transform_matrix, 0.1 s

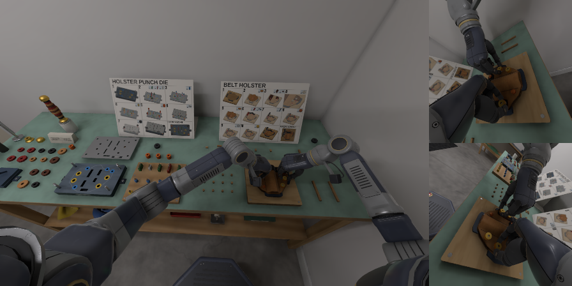R 465 -274 47, -1 0 -100, 18 98 0, 4, tips 14 33 124, 16 61 125, 6 44 73, -10 40 64, -21 39 58. L 453 -156 50, 0 1 -100, -36 93 1, 3, tips 16 -34 124, 16 -61 124, 7 -43 71, -10 -40 63, -21 -39 57. Base. Head 3 48. Camera 112 2 640, 67 4 -74, 5 -100 0
right matrix: -0.984 0.179 -0.007 0.465 0.179 0.984 0.000 -0.274 0.007 -0.001 -1.000 0.047; gripper: 0.004; thumb: 0.014 0.033 0.124; index: 0.016 0.061 0.125; middle: 0.006 0.044 0.073; ring: -0.010 0.040 0.064; little: -0.021 0.039 0.058
left matrix: -0.933 -0.360 -0.004 0.453 -0.360 0.933 0.012 -0.156 -0.001 0.012 -1.000 0.050; gripper: 0.003; thumb: 0.016 -0.034 0.124; index: 0.016 -0.061 0.124; middle: 0.007 -0.043 0.071; ring: -0.010 -0.040 0.063; little: -0.021 -0.039 0.057
base: 0.000 0.000 0.000
head: 0.052 0.838

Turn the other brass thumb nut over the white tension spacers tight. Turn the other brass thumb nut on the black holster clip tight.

right matrix: -0.817 0.577 0.001 0.466 0.577 0.817 -0.002 -0.273 -0.002 -0.001 -1.000 0.047; gripper: 0.000; thumb: 0.017 0.043 0.121; index: 0.017 0.052 0.123; middle: 0.006 0.044 0.070; ring: -0.010 0.040 0.062; little: -0.020 0.039 0.056
left matrix: -0.997 0.077 -0.001 0.454 0.077 0.997 0.004 -0.156 0.001 0.003 -1.000 0.050; gripper: 0.000; thumb: 0.016 -0.043 0.121; index: 0.016 -0.052 0.122; middle: 0.007 -0.043 0.068; ring: -0.010 -0.040 0.060; little: -0.021 -0.039 0.055
head: 0.054 0.838
